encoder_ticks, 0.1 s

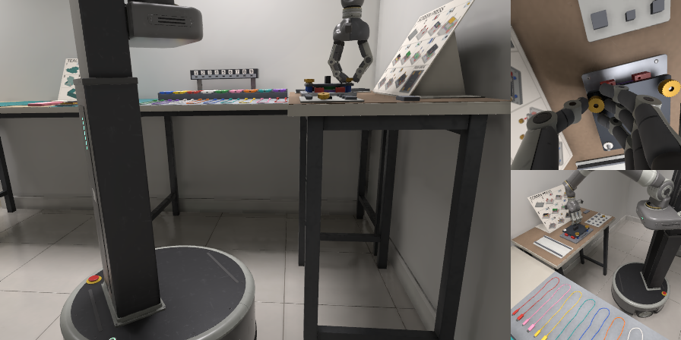R joints -16 55 -48 93 31 64 168, 630 -172 914, 0 0 -100, -58 82 0, 24, tips 0 -24 176, 30 15 176, 0 23 179, -30 14 177. Torso joints 814. Base. Camera -254 -997 909, 51 82 -26, 85 -53 -2
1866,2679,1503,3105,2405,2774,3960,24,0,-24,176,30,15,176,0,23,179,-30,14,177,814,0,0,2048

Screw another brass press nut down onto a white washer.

1859,2686,1493,3106,2415,2779,3950,22,0,-25,176,30,15,176,0,24,179,-30,14,177,816,0,0,2048
